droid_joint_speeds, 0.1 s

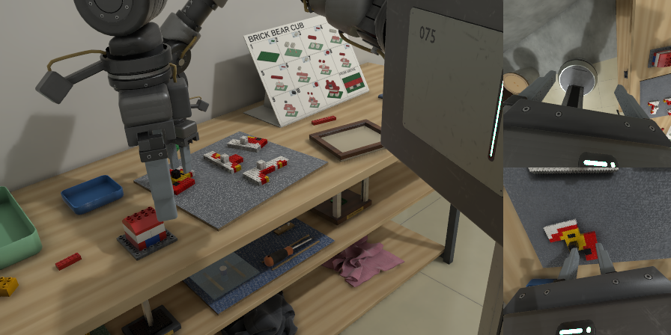R joints -58 123 11 92 -39 16 82, 443 -587 63, 0 0 -100, -62 79 0, 32. L joints 143 -11 -134 93 -30 48 -159, 484 -23 331, 0 0 -100, 0 -100 0, 110. Torso joints 718. Base. Camera 474 467 594, -17 -87 -47, -97 24 -8

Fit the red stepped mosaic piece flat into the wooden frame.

[-0.14, 0.07, 0.02, -0.36, 0.05, 0.25, -0.13, 0.71, 0.01, 0.01, 0.00, 0.02, 0.00, -0.01, 0.00, 0.00, 0.000, 0.000, 0.000, 0.00]
